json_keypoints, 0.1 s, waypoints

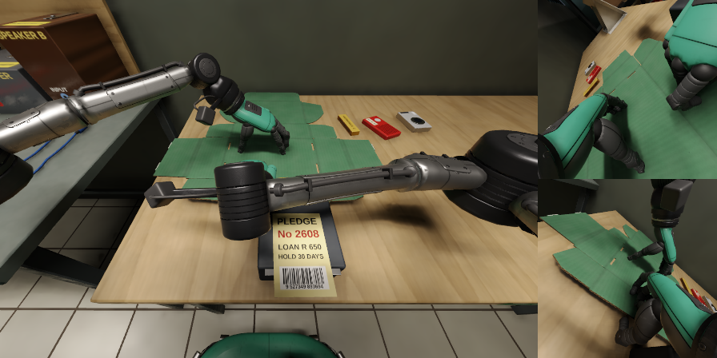R 463 44 4, 12 1 -99, 99 1 12, 28, tips 16 17 107, 16 77 108, 6 43 74, -10 40 66, -21 39 59. L 610 18 13, 8 -3 -100, 0 100 -3, 96, tips 11 13 122, 21 -103 125, 3 -104 124, -12 -104 122, -28 -102 103. Base. Head 0 30. Camera 233 0 333, 65 0 -76, 0 -100 0
{"right": {"points": [448.0, 42.3, 122.7, 438.9, 43.4, 0.6, 486.7, 43.7, 6.6], "thumb": [15.6, 17.0, 106.8], "index": [16.2, 77.2, 107.6], "middle": [6.3, 43.2, 74.5], "ring": [-10.1, 39.7, 65.7], "little": [-21.1, 39.0, 59.2]}, "left": {"points": [600.2, 21.2, 132.8, 609.6, 75.8, 11.6, 610.1, -40.1, 14.9], "thumb": [11.0, 12.6, 122.5], "index": [20.6, -102.8, 125.0], "middle": [2.9, -103.8, 123.6], "ring": [-12.4, -103.9, 121.6], "little": [-28.1, -102.4, 103.2]}, "base": [0.0, 0.0, 0.000], "head": [0.001, 0.518]}

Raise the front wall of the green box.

{"right": {"points": [472.8, 31.9, 133.2, 459.0, 33.4, 11.6, 506.7, 33.7, 15.6], "thumb": [15.1, 17.6, 106.0], "index": [16.3, 77.1, 107.5], "middle": [6.3, 43.1, 74.5], "ring": [-10.1, 39.8, 65.5], "little": [-21.4, 39.7, 59.8]}, "left": {"points": [602.1, 20.0, 111.7, 608.1, 72.6, -8.3, 608.5, -33.3, -8.0], "thumb": [14.6, 8.1, 123.7], "index": [21.3, -102.5, 125.2], "middle": [4.1, -102.4, 125.8], "ring": [-12.5, -103.8, 121.6]}, "base": [0.0, 0.5, 0.000], "head": [-0.005, 0.512]}
